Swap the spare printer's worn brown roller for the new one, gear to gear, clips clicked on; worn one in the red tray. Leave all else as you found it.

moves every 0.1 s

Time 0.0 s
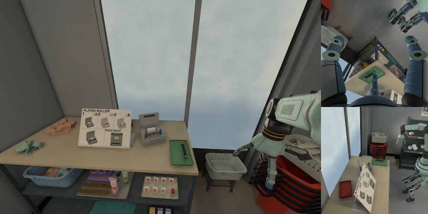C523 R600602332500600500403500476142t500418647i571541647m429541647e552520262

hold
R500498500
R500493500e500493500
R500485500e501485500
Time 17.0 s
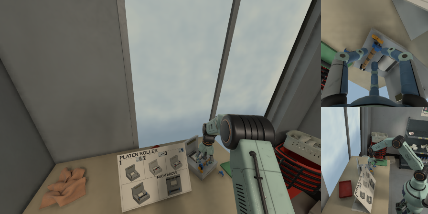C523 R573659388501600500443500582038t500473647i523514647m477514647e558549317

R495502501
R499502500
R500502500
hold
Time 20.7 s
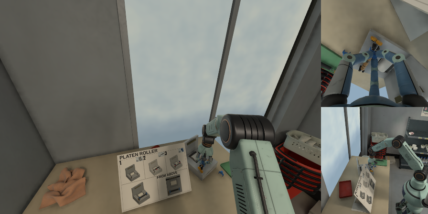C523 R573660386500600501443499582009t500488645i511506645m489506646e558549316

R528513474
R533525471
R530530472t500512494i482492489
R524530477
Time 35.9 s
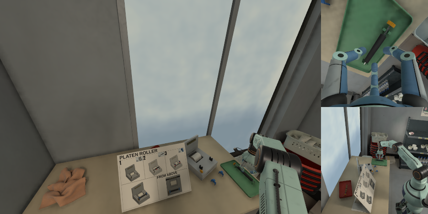C523 R650677385500600500596500529047t500469647i527516647m473516647e600585320

R504507499
R501504500
hold
hold
hold
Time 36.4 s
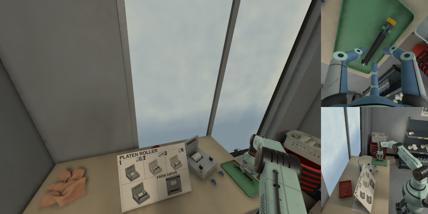C523 R651679385501600499596500528047t500469647i527516647m473516647e600587320

R498504501
R497509501
R497512501
R498512500
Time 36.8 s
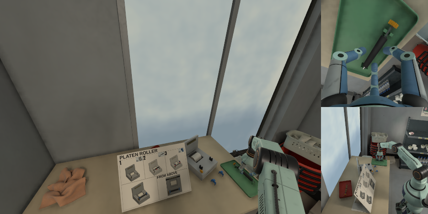C523 R650682385501600499596500528047t500469647i527516647m473516647e600588321

R500511500
R500509500
R500505500
hold
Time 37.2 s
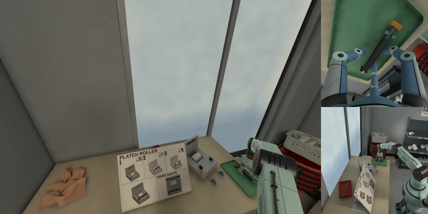C523 R650686385501600499596500528047t500469647i527516647m473516647e600590321

hold
Rt500505501i496497500m504497500
hold
Rt500505501m504497500
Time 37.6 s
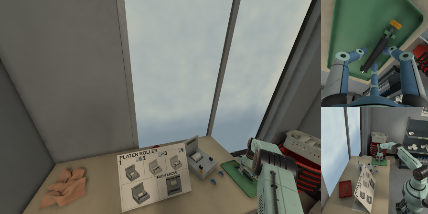C523 R650686385501600500596500528040t500473648i525514647m475514647e600590321

Rt500505501i497498500m504497500
Rt500505500i498499499m505497499
Rt500505501m505497499
Rt500506500
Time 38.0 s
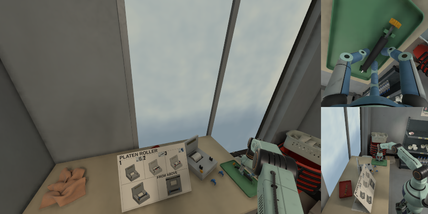C523 R650686385501600500596500528031t500479649i522513646m479512647e600590321

Rt500507499m501499499
Rt500509498m498501499
Rt500509497m497501499
Ri501500501m496501500
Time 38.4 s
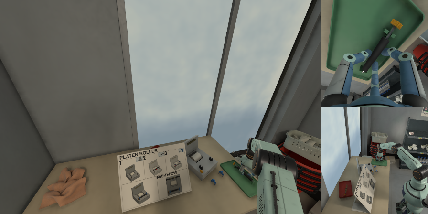C523 R650686385501600500596500528029t500484648i522514646m479514646e600590321

Ri502499501m494499501
Ri503497501m493498501
Ri503495500m495496501
R500499500m497495501
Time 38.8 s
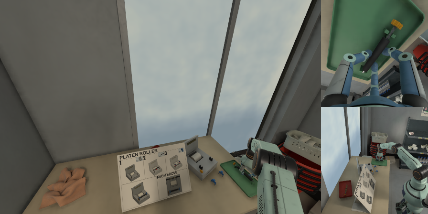C523 R650686385501600500596500528032t500485648i523514647m474515647e600590321

R500498500
R500492500
R499484500500498500500
R493478501500492500500
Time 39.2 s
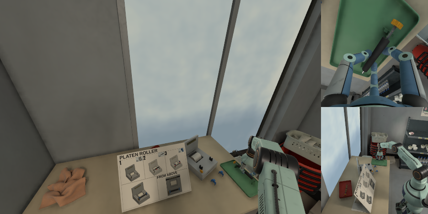C523 R649681385501600500595499530033t500485648i525514647m473513648e600588321

R481476503500482500500
R472480505500475501500
R467487506500473501500
R465491506500472500500
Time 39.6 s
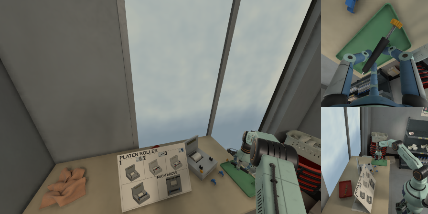C523 R637674387500600500577500563033t500485648i525513647m473513648e594577321

R464493506500472500500
R464493505499473500500
R464493506499472500500
R464494506500472501500
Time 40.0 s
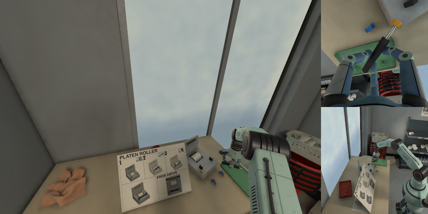C523 R621671390501600500544500590033t500485648i525513647m473513648e585569322

R464494506500472501500
R464494505500472500500
R464494506500472500500
R465493506500473500500
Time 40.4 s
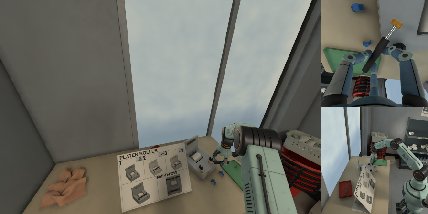C523 R605668393501600501503499600033t500485648i525513647m473513648e576564323

R465494506499473501500
R465494505499473501500
R465495505500472500500
R469496505500474500500
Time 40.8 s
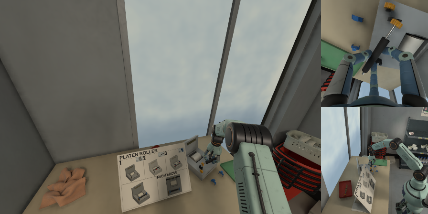C523 R590666395501600500462500592033t500485648i525513647m473513648e568560323

R475499504500479501500
R482502503500484501500
R490503502500490500500
R496503501500495500500
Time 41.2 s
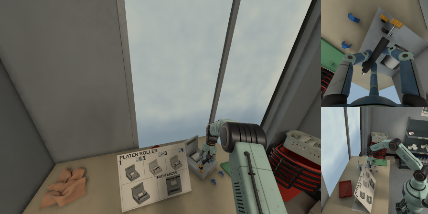C523 R583667396500600500443500582033t500485648i525513647m473513648e564560324

R499503500
R500502500
R500501500500500500500
hold
hold
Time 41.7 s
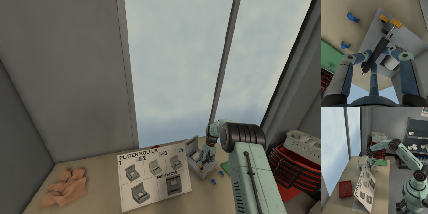C523 R583668396500600500442500582033t500485648i525513647m473513648e564561324

R501503501500500501500
R501506501499500502500
R501507501
R501507500499501501500
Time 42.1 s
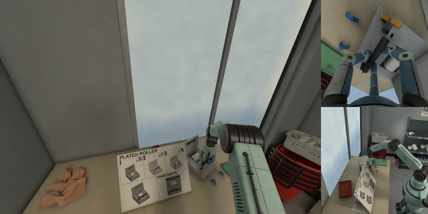C523 R583670397498600499443500582033t500485648i525513647m473513648e565563325

R500507500
R500507500
R500506500
R500506500
